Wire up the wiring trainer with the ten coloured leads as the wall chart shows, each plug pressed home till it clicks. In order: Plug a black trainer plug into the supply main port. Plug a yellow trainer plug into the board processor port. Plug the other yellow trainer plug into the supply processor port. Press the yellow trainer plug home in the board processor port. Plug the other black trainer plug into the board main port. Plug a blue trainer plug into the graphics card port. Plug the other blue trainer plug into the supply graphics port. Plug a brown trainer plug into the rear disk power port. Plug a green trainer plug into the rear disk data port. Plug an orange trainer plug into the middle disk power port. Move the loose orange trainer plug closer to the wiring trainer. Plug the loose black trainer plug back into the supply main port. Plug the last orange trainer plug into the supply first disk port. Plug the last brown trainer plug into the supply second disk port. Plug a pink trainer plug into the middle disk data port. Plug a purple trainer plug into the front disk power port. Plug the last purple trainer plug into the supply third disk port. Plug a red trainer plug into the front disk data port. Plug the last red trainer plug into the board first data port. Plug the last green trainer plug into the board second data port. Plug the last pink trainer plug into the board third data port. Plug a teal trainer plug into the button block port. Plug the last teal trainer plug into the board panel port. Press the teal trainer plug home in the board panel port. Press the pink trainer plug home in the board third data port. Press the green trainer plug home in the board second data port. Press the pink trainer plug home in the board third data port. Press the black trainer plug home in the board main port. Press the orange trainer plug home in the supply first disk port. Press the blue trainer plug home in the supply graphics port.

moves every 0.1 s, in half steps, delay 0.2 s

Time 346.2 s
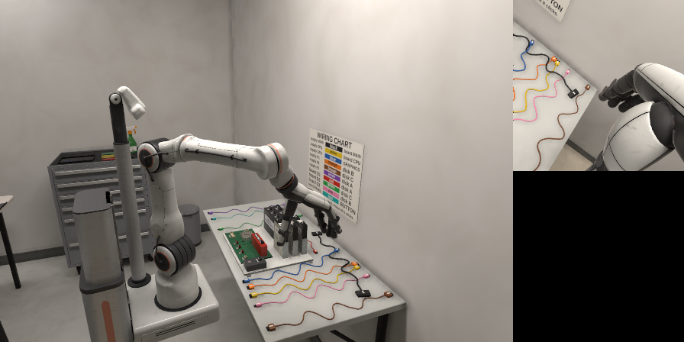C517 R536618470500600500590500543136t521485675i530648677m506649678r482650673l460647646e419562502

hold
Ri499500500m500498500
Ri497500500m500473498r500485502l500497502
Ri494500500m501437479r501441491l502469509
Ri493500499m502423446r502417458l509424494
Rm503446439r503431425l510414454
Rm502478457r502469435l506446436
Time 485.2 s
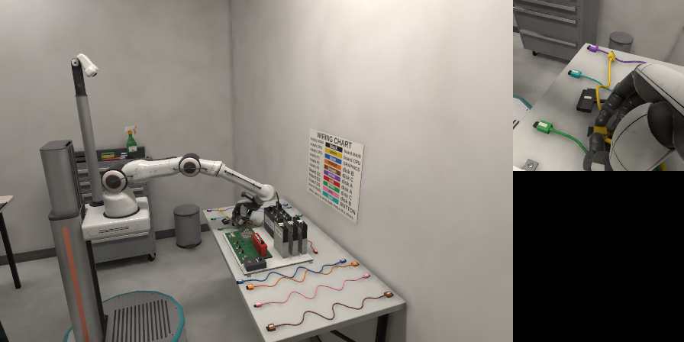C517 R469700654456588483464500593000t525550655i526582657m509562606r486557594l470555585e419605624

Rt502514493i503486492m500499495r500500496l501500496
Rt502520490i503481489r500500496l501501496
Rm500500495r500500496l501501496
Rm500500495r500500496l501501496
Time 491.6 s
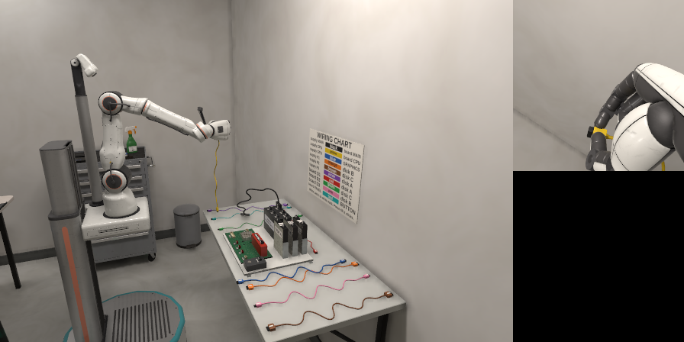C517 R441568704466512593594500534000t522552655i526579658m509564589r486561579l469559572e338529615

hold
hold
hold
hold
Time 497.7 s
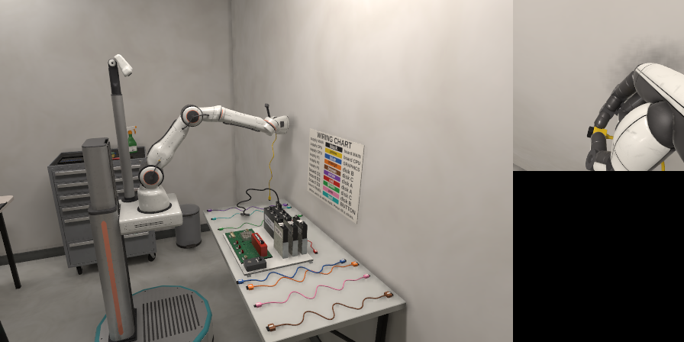C517 R525569747466512593594500534000t522552655i526579658m509564589r486561579l469559572e420547644

hold
hold
hold
hold
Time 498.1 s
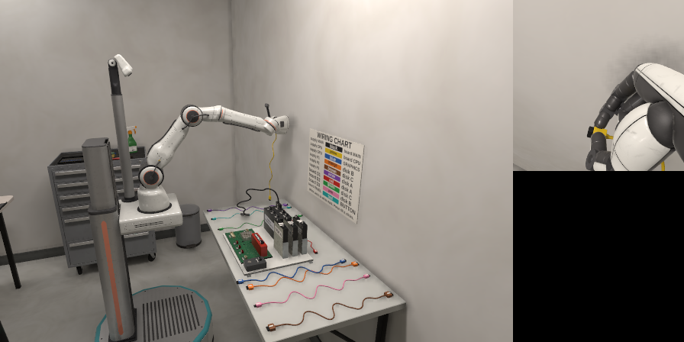C517 R525568747466512593594500534000t522552655i526579658m509564589r486561579l469559572e420547644

hold
hold
hold
R496500499501500496500
R496504499503500490500
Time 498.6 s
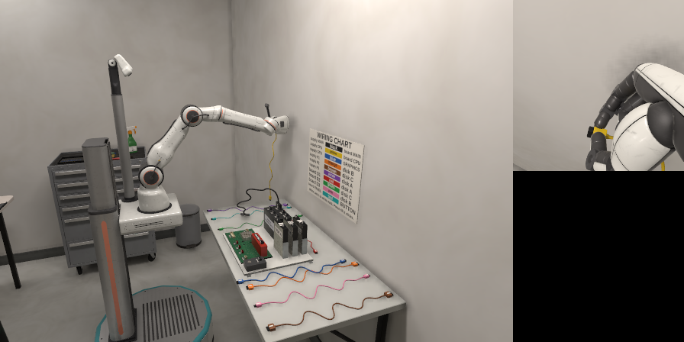C517 R525568747466512593594500534000t522552655i526579658m509564589r486561579l469559572e420547644

R494508501506500482500
R493512502509500476500
R493512502509500476500
R493512502510500475500
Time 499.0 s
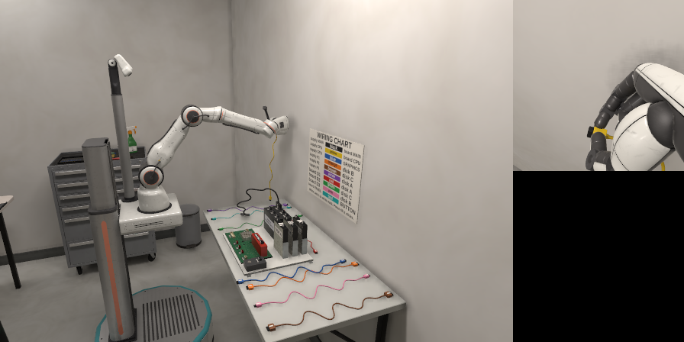C517 R525570748467512593594492534000t522552655i526579658m509564589r486561579l469559572e420548644

R493512502510500475500
R493512505510500475500
R492512504510498477500
R493512502510498477500
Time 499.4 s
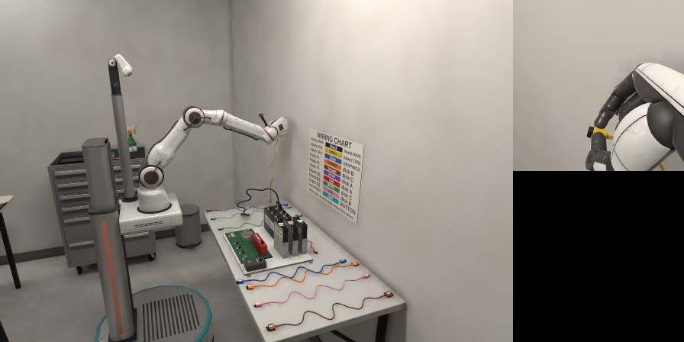C517 R524573749470512595589469533000t522552655i526579658m509564589r486561579l469559572e422549645

R494510501509500479500
R494508501505500484500
R490504497
R482504494500498503500
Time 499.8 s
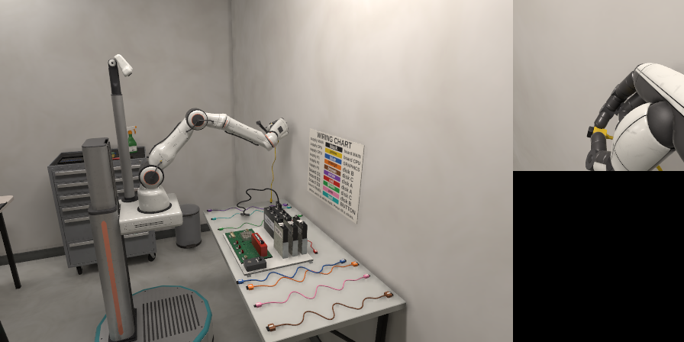C517 R523576750471512595583453531000t522552655i526579658m509564589r486561579l469559572e425552647

R470506489497498513500
R460510486494500518500
R445514479491500521500
R430516475487500526500
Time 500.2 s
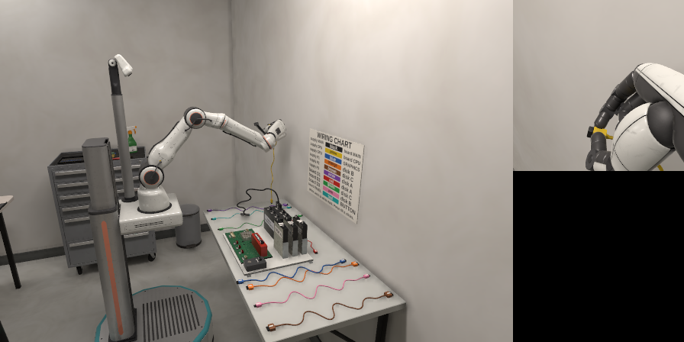C517 R520577749471511595584455531000t522552655i526579658m509564589r486561579l469559572e423550646

R421514471482500526500
R417512470476500524500
R413514464469502519500
R413516464468500515500
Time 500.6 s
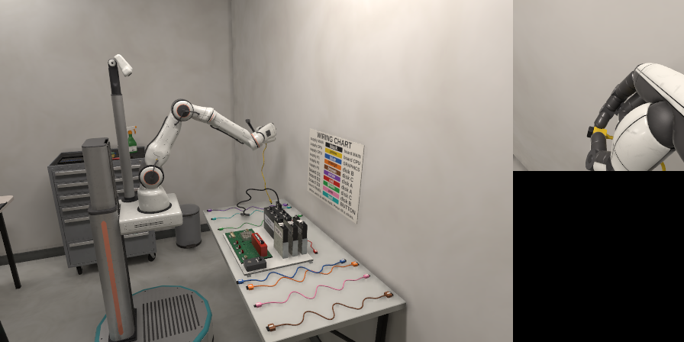C517 R504582743470515594591477533000t522552655i526579658m509564589r486561579l469559572e409540641

R413522464471494510500
R416532464475490506500
R420542462478482503500
R423548465479472501500
